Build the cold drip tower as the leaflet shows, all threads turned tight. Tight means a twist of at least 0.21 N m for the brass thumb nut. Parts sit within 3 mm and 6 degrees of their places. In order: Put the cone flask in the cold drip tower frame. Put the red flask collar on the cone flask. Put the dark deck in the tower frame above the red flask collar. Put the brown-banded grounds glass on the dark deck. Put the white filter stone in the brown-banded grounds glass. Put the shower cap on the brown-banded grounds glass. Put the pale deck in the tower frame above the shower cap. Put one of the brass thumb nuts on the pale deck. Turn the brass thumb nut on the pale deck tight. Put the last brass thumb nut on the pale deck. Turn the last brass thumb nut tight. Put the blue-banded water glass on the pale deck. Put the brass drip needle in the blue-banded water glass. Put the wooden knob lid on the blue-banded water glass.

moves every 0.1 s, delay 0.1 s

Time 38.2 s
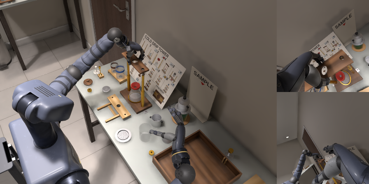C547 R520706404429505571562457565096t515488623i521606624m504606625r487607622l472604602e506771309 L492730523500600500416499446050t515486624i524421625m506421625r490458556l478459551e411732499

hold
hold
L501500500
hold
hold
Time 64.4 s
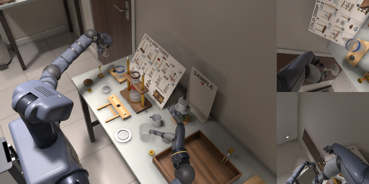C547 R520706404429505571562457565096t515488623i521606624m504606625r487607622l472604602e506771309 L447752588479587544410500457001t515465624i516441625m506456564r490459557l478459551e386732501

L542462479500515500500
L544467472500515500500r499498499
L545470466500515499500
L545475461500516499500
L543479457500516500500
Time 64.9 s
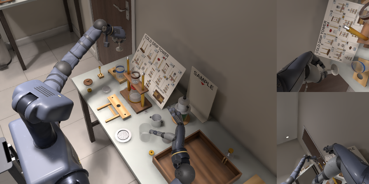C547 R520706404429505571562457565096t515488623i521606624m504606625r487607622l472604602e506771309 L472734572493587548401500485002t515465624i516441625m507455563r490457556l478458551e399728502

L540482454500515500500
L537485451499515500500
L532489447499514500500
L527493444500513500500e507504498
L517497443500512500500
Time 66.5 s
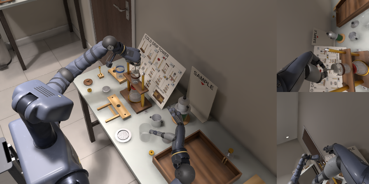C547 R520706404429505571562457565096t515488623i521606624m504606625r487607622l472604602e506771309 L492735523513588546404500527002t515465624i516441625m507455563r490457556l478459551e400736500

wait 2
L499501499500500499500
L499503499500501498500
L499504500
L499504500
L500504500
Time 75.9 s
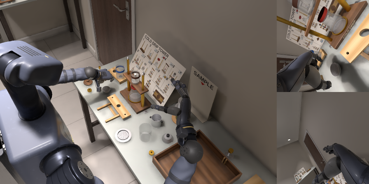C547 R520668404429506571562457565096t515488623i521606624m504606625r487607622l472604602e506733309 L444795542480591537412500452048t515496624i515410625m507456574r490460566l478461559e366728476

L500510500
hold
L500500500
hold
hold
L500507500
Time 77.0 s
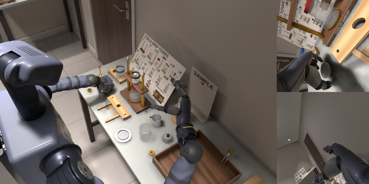C547 R520668404429505571562457565096t515488623i521606624m504606625r487607622l472604602e506733309 L444805542479591537413500451048t515496624i515410625m507456574r490460566l478461559e369733473

hold
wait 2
Lt500495500i500505500
hold
Lt500495500
Lt500496500i500505500
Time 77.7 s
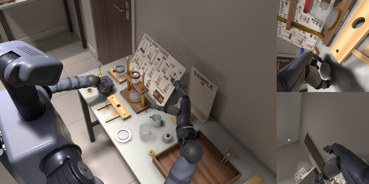C547 R520668404429505571562457565096t515488623i521606624m504606625r487607622l472604602e506733309 L444805543479590537413500451042t515492624i515415625m507456574r490460566l478461559e370733473

Lt500496500i500505500
Lt500496500i500505500
Lt500496500i500505500
Lt500497500i500505500
Lt500497500i500505500
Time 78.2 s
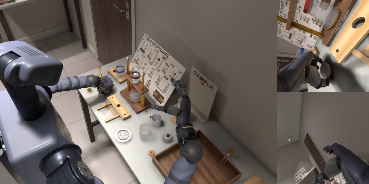C547 R520668404429505571562457565096t515488623i521606624m504606625r487607622l472604602e506733309 L444805543479590537413500451033t515487624i515422626m507456574r490460566l478461559e370733473

Lt500498500i500503500
Lt501492499i501507499m500500498r500500498l501500499
Lt501487498i501513498m500500497r500500497l501500497
L500497500t501486498i502514498m500500497
L500491500t500484498i501516497m500500497r500500497
L502481498500501500500m500500497r500500497l501500498
L505472494500502500500m500500497l501499498
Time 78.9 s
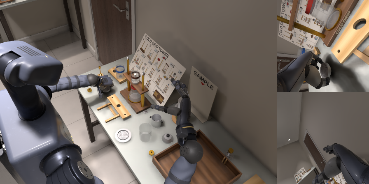C547 R520668404429505571562457565096t515488623i521606624m504606625r487607622l472604602e506733309 L444801542479590537412500452031t515486624i515423625m507456570r490460562l479461556e368731474

L510463489500504500500t501484498m500500497r500500497l500500498
L515455485500505500500m500500497l500500498
L519450482500506500500m500500497r500499497l500500498
L522448480499507500500
L525447480499507500500m500500497l500499498
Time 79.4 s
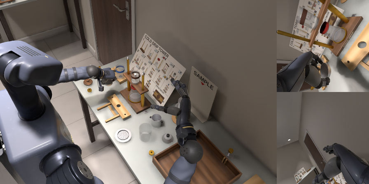C547 R520668404429505571562457565096t515488623i521606624m504606625r487607622l472604602e506733309 L453777534484590539408501461031t515486624i514423625m507456565r490459558l479460553e363723480

L526448481500507500500
L528449483500508500500m500499498r499499499
L531449486499508501500
L535452489499507501500
L539456491500507500500t500484498r500499499l500499499
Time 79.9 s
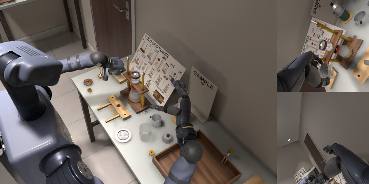C547 R520667404429505571562457565096t515488623i521606624m504606625r487607622l472604602e506733309 L469750526488590541404500474031t515486624i514423625m507455562r490459557l478459551e374718488

L541465493500507499500
L542476493500506499500
L538490494500504500500
L530504495500503500500
L519512496
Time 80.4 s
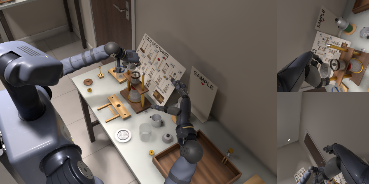C547 R520668404429505571562457565096t515488623i521606624m504606625r487607622l472604602e506733309 L490740523492590542401499483031t515486624i514423625m507455562r490458556l478458550e395719490

L508516498500501499500
L501513500
L499506500
hold
hold
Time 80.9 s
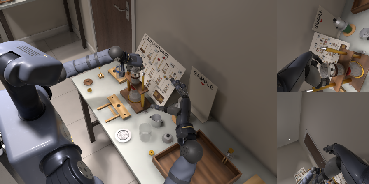C547 R520667404429506571562457565096t515488623i521606624m504606625r487607622l472604602e506733309 L492745523493590542401500484031t515486624i514423625m507455562r490458556l478458550e396721488

hold
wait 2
L500501500
L500501500498500501500
L501502500
L501503500
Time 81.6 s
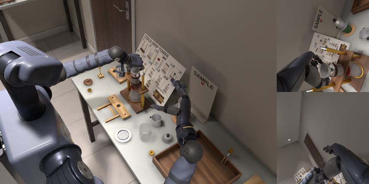C547 R520668404429505571562457565096t515488623i521606624m504606625r487607622l472604602e506733309 L492745523493591540401499484031t515486624i514423625m507455562r490458556l478458550e396721488

L500505500
L499505500
L500505499
L500505499
L500504500
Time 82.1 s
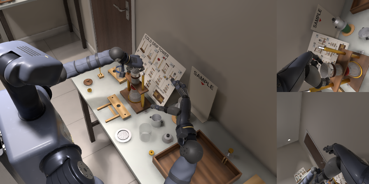C547 R520667404429505571562457565096t515488623i521606624m504606625r487607622l472604602e506733309 L492748523493591540401499484031t515486624i514423625m507455562r490458556l478458550e396722488

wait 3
Lt500488499i502512499r500499500
Lt500496500i501504500
Lt500501500i500499500r500501500
Lt500502500i499498500r500501500
Lt501503500i500497500
Lt500504500i500496500
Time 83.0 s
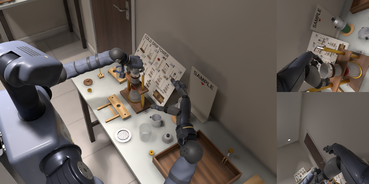C547 R520668404429505571562457565096t515488623i521606624m504606625r487607622l472604602e506733309 L492749523493591540401499484035t514488624i514421625m507455562r490458556l478458550e396722487

Lt501507500i501492500m500501505r500500503l501502502
Lt501505500m500502507r500501503l500502505
Lm500501508r500501507l500501504
Lm500500506l500501506
L500498500m500500505
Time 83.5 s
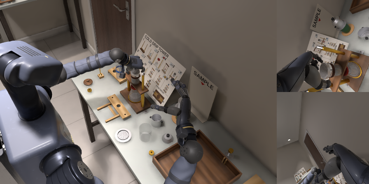C547 R520667404429505571562457565096t515488623i521606624m504606625r487607622l472604602e506733309 L492749523493591540401499484044t515494624i515413625m507457570r490459561l478460555e396722487

L500490500r500500502l501501504
L499481499r500500502
L494476494499499500500t499499500r500500502
L488477488497497499500
L480485479495495498500t500499500
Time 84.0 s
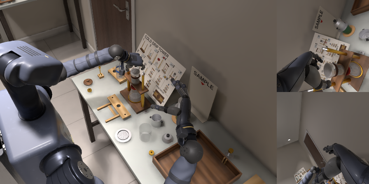C547 R520668404429505571562457565096t515488623i521606624m504606625r487607622l472604602e506733309 L491741521492592539401499483044t515494624i515413625m507457574r490459565l479461559e395720489

L474496472494494498500
L474510472493493498500
L477522476493493498500
L480537484492492498500
L483548491491491497500
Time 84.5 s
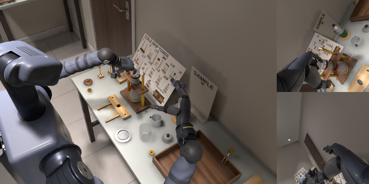C547 R520667404429505571562457565096t515488623i521606624m504606625r487607622l472604602e506733309 L478745507493596528404502471044t515493624i515413625m507457574r490459566l479461559e381724485

L484557496490490496500
L483561500489489496500
L483563502490489496500
L485562502491490496500
L487556502492492497500
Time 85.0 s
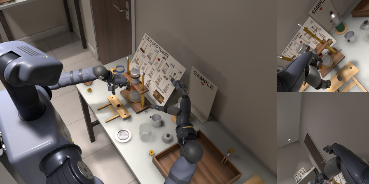C547 R520667404429506571562457565096t515488623i521606624m504606625r487607622l472604602e506733309 L470777505497600508412501453044t515493624i515413625m507457574r490459566l479461560e370733473

L490547503494494498500
L495535502497496498500
L498524500
L500511499
L500503499
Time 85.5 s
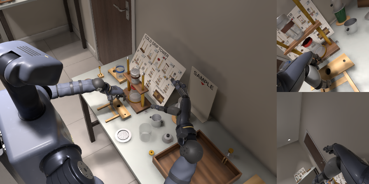C547 R520668404429506571562457565096t515488623i521606624m504606625r487607622l472604602e506733309 L466798506500600500416500446044t515493624i515413625m507457574r490459566l479461560e370737467

hold
hold
Lt500501500i501499500m499500501
Lt500505501i502494501m499499512
Lt500511500i505491501m498490532
Lt500515499i506485499m499462547
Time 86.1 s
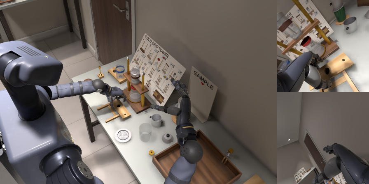C547 R520668404429505571562457565096t515488623i521606624m504606625r487607622l472604602e506733309 L466798506500600500416500446052t515499625i517407626m506456588r490459566l479461560e370737467

Lt500514498i506490499m501441537
Li504492498m502455519
Lm502474502
Lm500488499
hold
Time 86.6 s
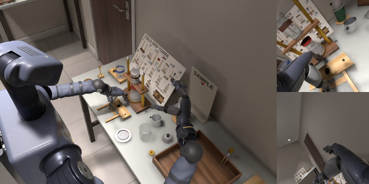C547 R520668404429505571562457565096t515488623i521606624m504606625r487607622l472604602e506733309 L466798506500600500416500446096t515512623i523397625m506398625r490459566l479461560e370737467

L500504500t500492502i501507501m500510500
L500510501t500488501i501511500m500512500
L500514501t500485501m500512500
L500514500t500488500i500504498
L499511499t500496500m500505500
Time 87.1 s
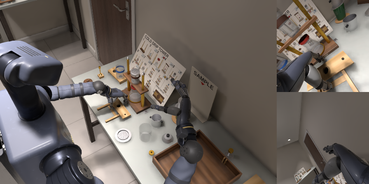C547 R520668404429505571562457565096t515488623i521606624m504606625r487607622l472604602e506733309 L466803506500600500416500446074t515497624i524408625m506408625r490459566l479461560e372739466

Lt500496500i500505500m500505500
Lt500496500i500503500m500502500
L500500500t500498500i500503500m500502500
Lt500496500i500502500m500503500
Lt500501500i500501500m500501500
Lt500501500
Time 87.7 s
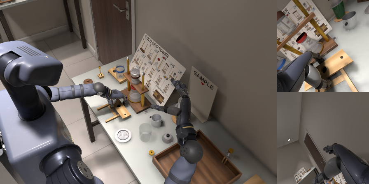C547 R520668404429505571562457565096t515488623i521606624m504606625r487607622l472604602e506733309 L466804506500600500416500446064t515492624i524413625m506413625r490459566l479461560e372739466

Lt500496500i500505500m500505500
Lm500505500
Li500505500m500505500
Lt500496500i500505500m500505500
Lt500496500i500505500m500505500
Lt500501500i500505500m500501500
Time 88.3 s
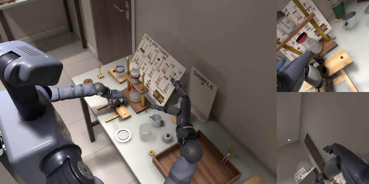C547 R520668404429505571562457565096t515488623i521606624m504606625r487607622l472604602e506733309 L466804506500600500416500446054t515488625i524419625m506419626r490459566l479461560e372739466

Lt500489499m500504499r500500499l500499499
Lt501477496i499509499m500510497r500500497l500500498
Lt502466493i498514498m500515496l501500497
Lt503468493r500500497l501500497
L500496500t503467492i499517497m500517496r500500497
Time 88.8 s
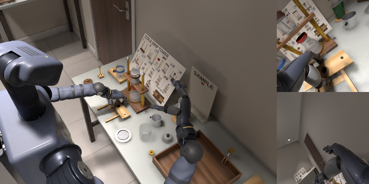C547 R520668404429505571562457565096t515488623i521606624m504606625r487607622l472604602e506733309 L466804506500600500416500446050t515486624i523421626m506420625r490459563l479461557e372739466

L500490500l500500498
L501480500r500500497l500500498
L501469500
L502457500i498517497r500499497l500499498
L503446500
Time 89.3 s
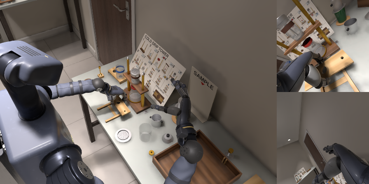C547 R520668404429505571562457565096t515488623i521606624m504606625r487607622l472604602e506733309 L466791506500600500416500446050t515486624i524421625m507421625r490459559l479461554e369736469

L505440502
L506437504r499499498l500499498
L508437505
L509438507
L511438509
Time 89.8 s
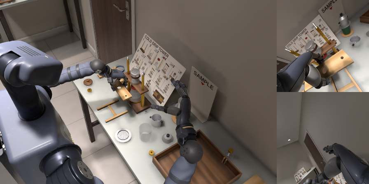C547 R520668404429505571562457565096t515488623i521606624m504606625r487607622l472604602e506733309 L470757508500600500416500446050t515486624i524421625m507421625r490458556l478459551e372727480

L513439511
L517444514
L521450516
L525460518
L530472519500499500500
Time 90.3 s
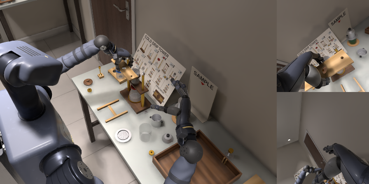C547 R520667404429505571562457565096t515488623i521606624m504606625r487607622l472604602e506733309 L480729516500600500416500446050t515486624i524421625m507421625r490458556l478459551e390718490

L530486518
L527499515500500500500
L519509511
L509515505
L502514501
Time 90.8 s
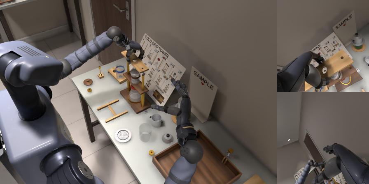C547 R520668404429505571562457565096t515488623i521606624m504606625r487607622l472604602e506733309 L492729523499600499416499446050t515486624i524421625m507421625r490458556l478459551e403716491

Lt504467492r500499500l500499500
hold
hold
hold
hold
hold
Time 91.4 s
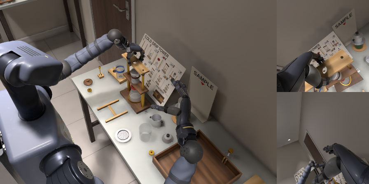C547 R520668404429505571562457565096t515488623i521606624m504606625r487607622l472604602e506733309 L492731523500600500416500446050t516486625i524421625m507421625r490457556l478458551e402717491

L499500501
L500501501500501500500
L501503501
L501504500
L500505500
L499505500
